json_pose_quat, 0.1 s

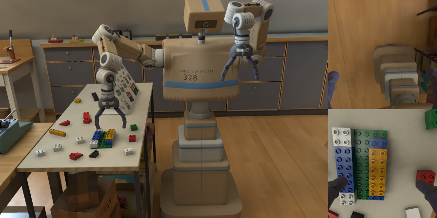R 391 -450 73, 0 0 -100, -5 100 0, 103, tips 0 -61 146, 0 59 147. L 388 129 292, 0 0 -100, 0 -100 0, 126, tips 0 75 146, 0 -74 147. Base. Camera 1656 -171 666, -93 -2 -38, -1 100 -3
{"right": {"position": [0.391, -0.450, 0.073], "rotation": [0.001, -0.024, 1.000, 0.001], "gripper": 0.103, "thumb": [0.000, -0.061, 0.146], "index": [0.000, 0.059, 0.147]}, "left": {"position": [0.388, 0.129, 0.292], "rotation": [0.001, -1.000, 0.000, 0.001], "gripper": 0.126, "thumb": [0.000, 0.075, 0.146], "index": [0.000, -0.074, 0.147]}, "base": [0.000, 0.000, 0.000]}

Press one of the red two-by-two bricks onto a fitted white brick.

{"right": {"position": [0.394, -0.425, 0.075], "rotation": [0.000, -0.028, 1.000, 0.002], "gripper": 0.088, "thumb": [0.000, -0.055, 0.146], "index": [0.000, 0.047, 0.147]}, "left": {"position": [0.389, 0.129, 0.292]}}
